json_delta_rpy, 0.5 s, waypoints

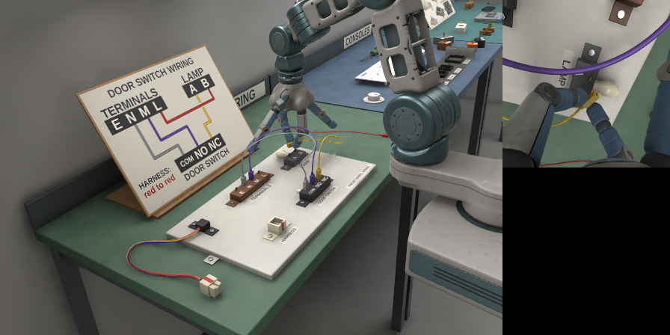R 568 16 67, -1 0 -100, 95 -31 -1, 6, tips 0 -11 157, 121 0 141, 0 14 157, -121 0 141. Base. Camera -187 862 601, 65 -60 -47, -70 -71 -8

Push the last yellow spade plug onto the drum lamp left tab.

{"arm": {"position": {"x": -1.2, "y": 2.0, "z": -7.8}, "rotation": {"roll": 0.1, "pitch": 0.0, "yaw": -0.2}, "grip": 0.03, "thumb": {"thumb_x": 0.0, "thumb_y": 1.1, "thumb_z": -1.0}, "index": {"index_x": 0.7, "index_y": 0.0, "index_z": -0.5}, "middle": {"middle_x": 0.0, "middle_y": -1.4, "middle_z": -0.8}, "ring": {"ring_x": -0.7, "ring_y": 0.0, "ring_z": -0.5}}}
